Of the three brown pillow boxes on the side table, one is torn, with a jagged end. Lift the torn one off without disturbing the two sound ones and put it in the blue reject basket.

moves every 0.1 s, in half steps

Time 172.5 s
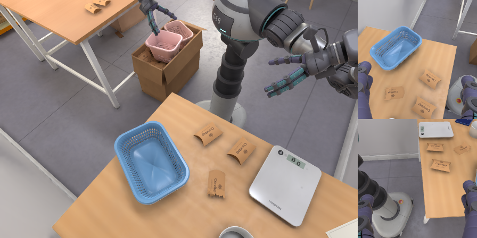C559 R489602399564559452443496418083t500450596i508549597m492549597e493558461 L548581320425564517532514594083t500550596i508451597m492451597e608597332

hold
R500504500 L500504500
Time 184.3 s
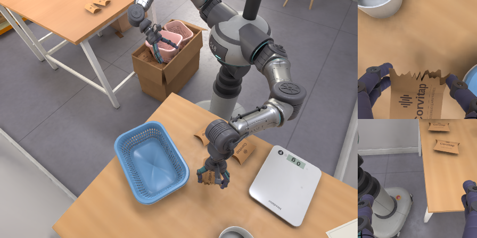C559 R489632399564559452443496418083t500450596i508549597m492549597e493588461 L521649283493592462402500518052t500534596i508471597m492470597e571615329

L465476517497506500500
L450472524496514502500e466494510
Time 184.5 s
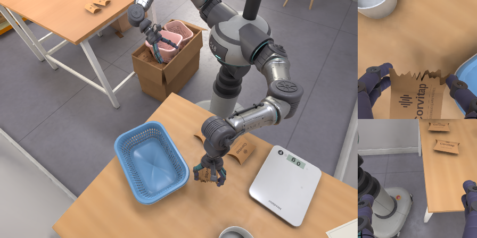C559 R489632399564559452443496418083t500450596i508549597m492549597e493588461 L517646285492592461402500520052t500534596i508471597m492470597e568614330

L439476530492524503500
L432484535489532503500
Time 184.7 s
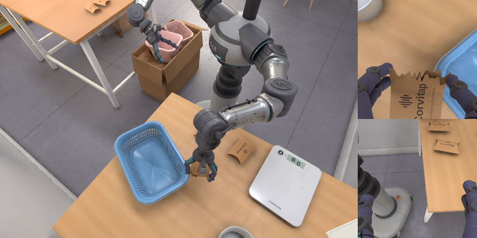C559 R489632399564559452443496418083t500450596i508549597m492549597e493588461 L510643288488591459404500528052t500534596i508471597m492470597e564614331

L430490536487536505500
L430496533489536506500
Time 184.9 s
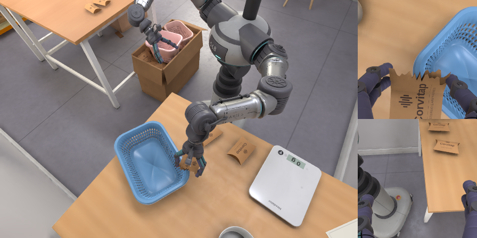C559 R489632399564559452443496418083t500450596i508549597m492549597e493588461 L504642291483589458407500538052t500534596i508471597m492470597e561613332

L432498532489536506500
L433500533490536507500
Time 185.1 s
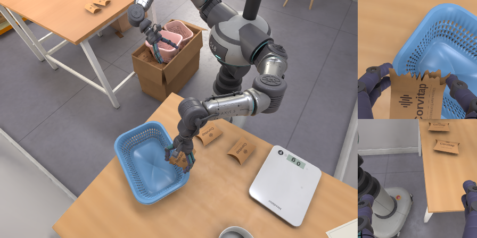C559 R489632399564559452443496418083t500450596i508549597m492549597e493588461 L497642295475587457413500550052t500534596i508471597m492470597e558613333

L433500533490534507500
L433500533490534507500
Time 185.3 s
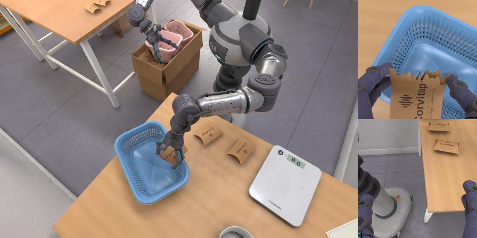C559 R489632399564559452443496418083t500450596i508549597m492549597e493588461 L489642298467584458421500561052t500534596i508471597m492470597e555613335

L433506533492536509500
L434518532493536510500
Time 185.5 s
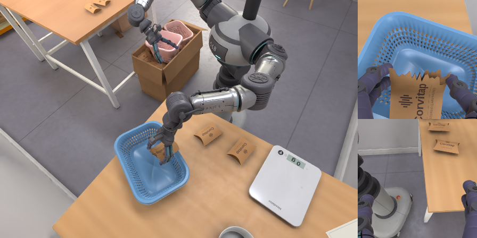C559 R489632399564559452443496418083t500450596i508549597m492549597e493588461 L480643303457581460432500574052t500534596i508471597m492470597e551614337

L437542526493534510500e469536509
L445566520493528510500e470548505
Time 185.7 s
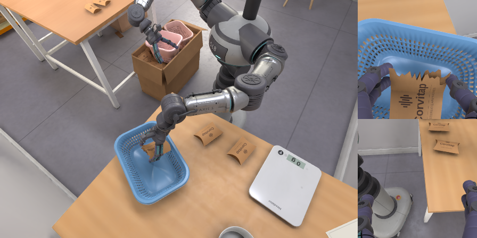C559 R489632399564559452443496418083t500450596i508549597m492549597e493588461 L474645305451579464440500580052t500534596i508471597m492470597e547618338

L465580511496518504500e479548505
L483580501
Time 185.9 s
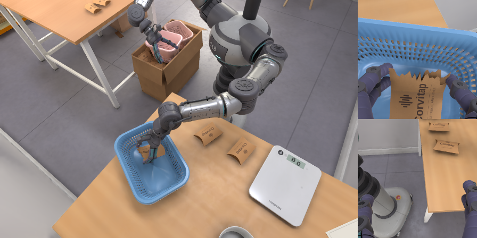C559 R489633399564559452443496418083t500450596i508549597m492549597e493588461 L468656307445577467449500586052t500534596i508471597m492470597e545623338

L493566499
L497552497
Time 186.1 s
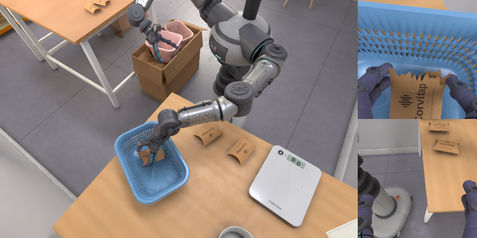C559 R489633399564559452443496418083t500450596i508549597m492549597e493588461 L467663307445577467449500586052t500534596i508471597m492470597e543627339

L496542496
L491536495t500492500i500505500m500506500
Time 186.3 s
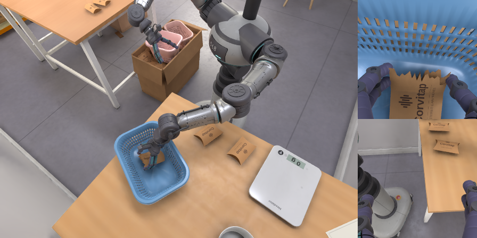C559 R489632399564559452443496418083t500450596i508549597m492549597e493588461 L467668307445577467449500586052t500534596i508471597m492470597e542629340

L493528496t500497500i500502500m500502500
L496522496t500501500i500499500m500499500
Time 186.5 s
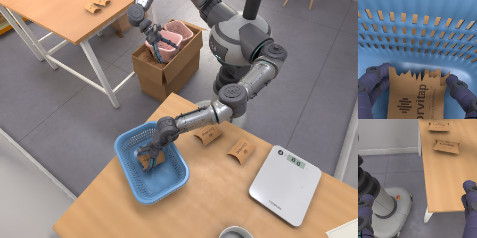C559 R489633399564559452443496418083t500450596i508549597m492549597e493588461 L466672306445577467449500586053t500534596i508470597m492470597e540632341

hold
L500504500t500501500m500499500
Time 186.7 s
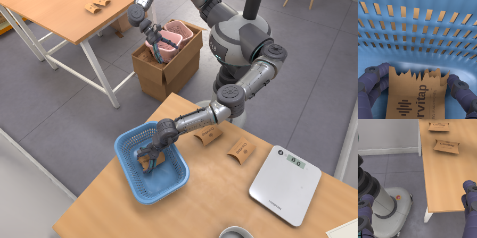C559 R489632399564559452443496418083t500450596i508549597m492549597e493588461 L465673306445577467449500586055t500535596i508469597m492469597e539633342

Lt500501500i500499500m500498500
Lt500503500i500497500m500496500
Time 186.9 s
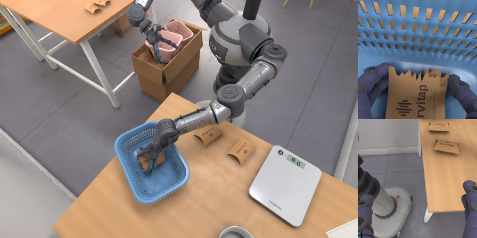C559 R489632399564559452443496418083t500450596i508549597m492549597e493588461 L465673306445577467449500586056t500536596i508469597m492469597e540633342

L500498500t500504500i500494500m500494500
Lt500501500i500497500m500497500
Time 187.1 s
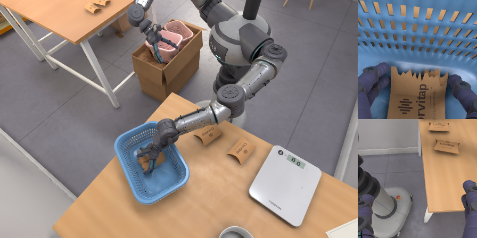C559 R489632399564559452443496418083t500450596i508549597m492549597e493588461 L465673306445577467449500586060t500538596i508467597m492466597e540633342

Lt500503500i500495500m500496500
Li500495500m500496500
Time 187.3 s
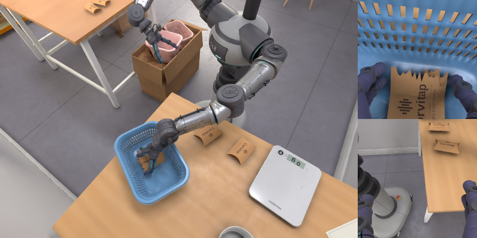C559 R489632399564559452443496418083t500450596i508549597m492549597e493588461 L465673306445577467449500586065t500539596i508464597m492464597e539633342

Lm500496500
Li500498499
hold
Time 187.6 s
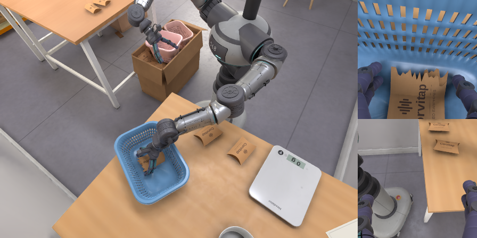C559 R489632399564559452443496418083t500450596i508549597m492549597e493588461 L465673306445577467449500586069t500541596i508461597m492461597e539633342

L501496501t500501500i500499500m500498500
L501488501
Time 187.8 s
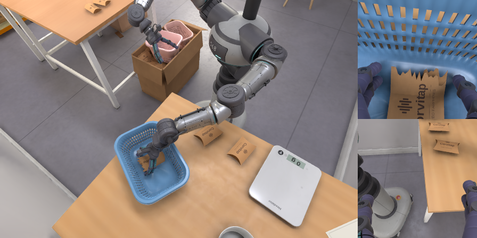C559 R489632399564559452443496418083t500450596i508549597m492549597e493588461 L465673306445577467449500586069t500541596i508461597m492460597e540633342

L503476503t500502500i500497500m500498500
L509460505t500502500m500498500
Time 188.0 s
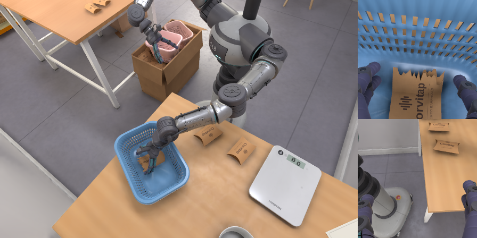C559 R489633399564559452443496418083t500450596i508549597m492549597e493588461 L466669306445577467449500586072t500542596i508459597m492459597e540631341

L513444510t500502500i500497500m500497500
L519428512t500502500e533460479
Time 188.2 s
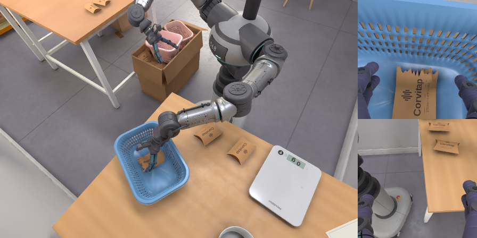C559 R489632399564559452443496418083t500450596i508549597m492549597e493588461 L468663307445577467449500586075t500543596i508457597m492457597e543627339

L525416518t500502500i500498500m500498500
L532414522t500503500i500497500m500497500
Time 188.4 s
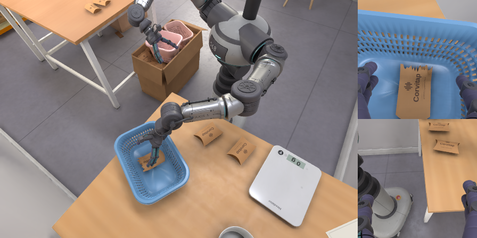C559 R489632399564559452443496418083t500450596i508549597m492549597e493588461 L470653309445577467449500586078t500545596i508456597m492456597e547622337

L533424523i500498500m500498500
L532438522t500503500i500497500m500497500
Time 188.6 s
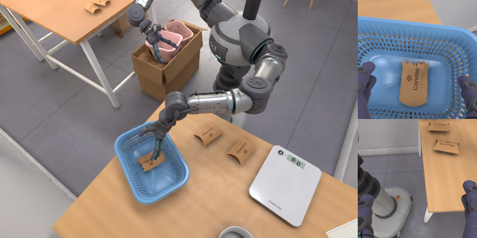C559 R489632399564559452443496418083t500450596i508549597m492549597e493588461 L474645312445577467449500586082t500547596i508454597m492454597e552617335

L527454518
L520472514t500503500i500497500m500497500
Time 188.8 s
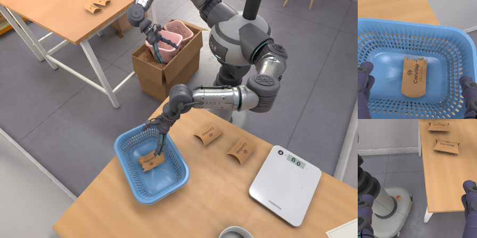C559 R489632399564559452443496418083t500450596i508549597m492549597e493588461 L477641314445577467449500586083t500548596i508452597m492452597e555614334

L512486508
L504494504
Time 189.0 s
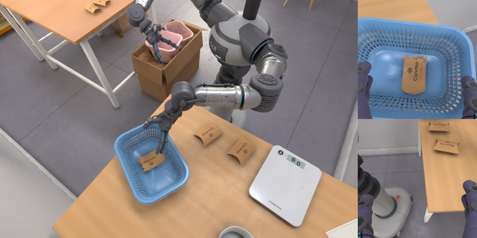C559 R489632399564559452443496418083t500450596i508549597m492549597e493588461 L478640314445577467449500586083t500550596i508450597m492450597e556613334

hold
hold
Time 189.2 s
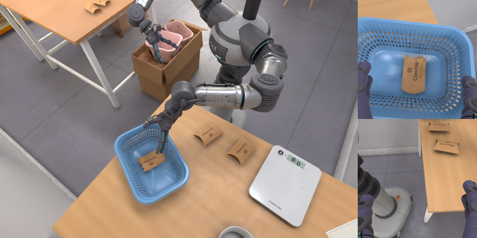C559 R489632399564559452443496418083t500450596i508549597m492549597e493588461 L478640314445577467449500586083t500550596i508450597m492450597e557613334

hold
hold
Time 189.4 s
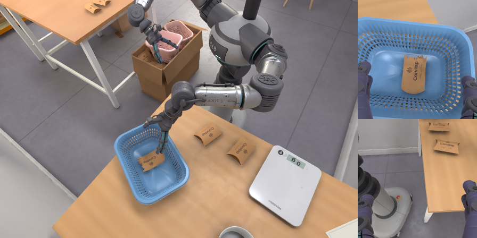C559 R489632399564559452443496418083t500450596i508549597m492549597e493588461 L478640314445577467449500586083t500550596i508450597m492450597e557613334

hold
hold
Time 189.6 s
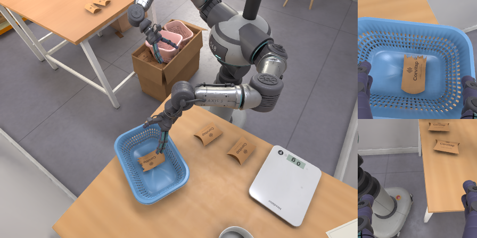C559 R489632399564559452443496418083t500450596i508549597m492549597e493588461 L478640314445577467449500586083t500550596i508450597m492450597e557613334

hold
hold
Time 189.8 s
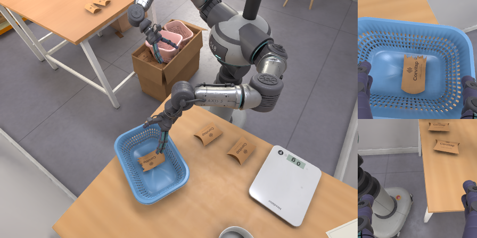C559 R489632399564559452443496418083t500450596i508549597m492549597e493588461 L478640314445577467449500586083t500550596i508450597m492450597e557613334

done
